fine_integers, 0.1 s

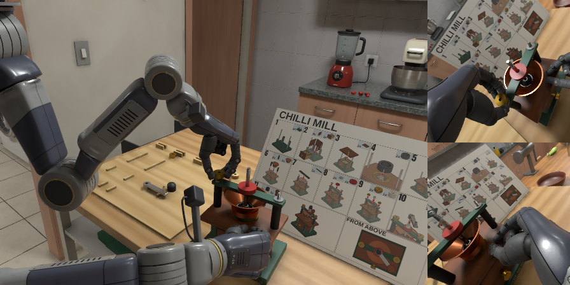R 511 -36 987, 44 80 -41, 88 -48 1, 0, tips 18 36 123, 17 55 124, 6 44 73, -10 40 64, -21 40 58. L 483 74 1066, -1 0 -100, -100 -6 1, 18, tips 17 -30 124, 24 -63 125, 6 -62 124, -10 -41 57, -21 -41 52. Base. Camera 270 -473 1392, 31 86 -40, 94 -33 3
51147,-3606,98732,-19363,-11622,-12618,0,1841,3613,12333,1728,5519,12377,627,4380,7279,-973,4008,6442,-2148,3953,5837,48293,7354,106574,22856,-21449,-119,1754,1682,-3025,12395,2360,-6317,12451,576,-6240,12442,-986,-4111,5720,-2139,-4069,5158,0,0,0

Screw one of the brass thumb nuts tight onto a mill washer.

51122,-3450,97785,-19454,-11671,-12349,324,1547,3326,12400,1544,6002,12526,627,4379,7287,-982,4053,6399,-2126,3955,5849,48426,7312,106560,17395,-26069,2,244,1630,-3952,12169,2331,-6122,12397,565,-5897,12345,-996,-4122,5710,-2089,-4023,5201,0,-2,-1
